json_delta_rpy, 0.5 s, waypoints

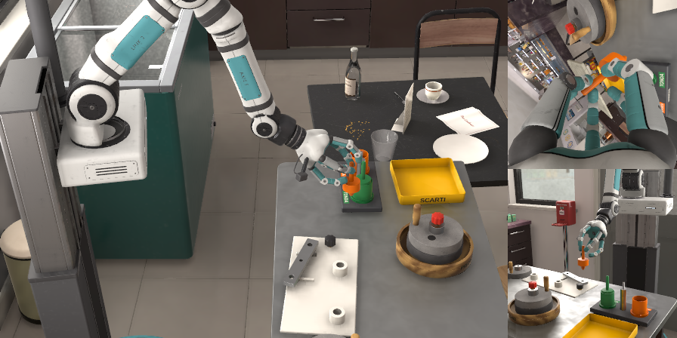R 672 -37 218, 82 -15 -56, 6 98 -18, 23, tips 0 -13 147, 32 -10 147, 20 27 147, -6 10 147, -32 -10 147. Base. Camera 282 -1619 1340, 8 82 -57, 99 -12 -4

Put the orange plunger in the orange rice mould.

{"arm": {"position": {"x": 60.4, "y": 187.6, "z": 29.6}, "rotation": {"roll": 0.0, "pitch": 0.0, "yaw": 9.7}, "grip": 0.05, "thumb": {"thumb_x": 0.0, "thumb_y": 4.7, "thumb_z": -2.2}, "index": {"index_x": 0.3, "index_y": 0.0, "index_z": 0.1}, "middle": {"middle_x": 0.3, "middle_y": 0.2, "middle_z": 0.1}, "ring": {"ring_x": 2.3, "ring_y": -6.4, "ring_z": -3.3}, "little": {"little_x": -0.4, "little_y": 0.0, "little_z": 0.1}}, "base": {"forward": -0.1, "left": -0.1, "turn_left": 0.0}}
